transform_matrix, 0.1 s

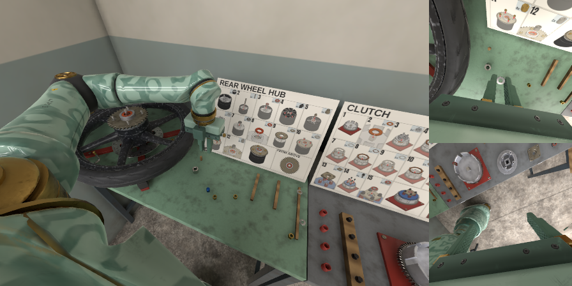R 313 -477 341, 1 1 -100, 1 -100 -1, 110. L 439 283 134, 0 0 -100, 21 -98 0, 17. Base. Head 35 45. Camera 151 47 530, 58 41 -71, 57 -82 0
right matrix: 1.000 0.007 0.009 0.313 0.007 -1.000 0.007 -0.477 0.009 -0.007 -1.000 0.341; gripper: 0.110
left matrix: 0.977 0.213 -0.003 0.439 0.213 -0.977 -0.004 0.283 -0.004 0.004 -1.000 0.134; gripper: 0.017
base: 0.000 0.000 0.000
head: 0.610 0.785

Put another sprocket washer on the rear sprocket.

right matrix: 1.000 0.007 0.009 0.313 0.007 -1.000 0.006 -0.477 0.009 -0.006 -1.000 0.341
left matrix: 0.977 0.214 -0.006 0.437 0.214 -0.977 0.001 0.345 -0.006 -0.002 -1.000 0.150; gripper: 0.009
head: 0.607 0.786
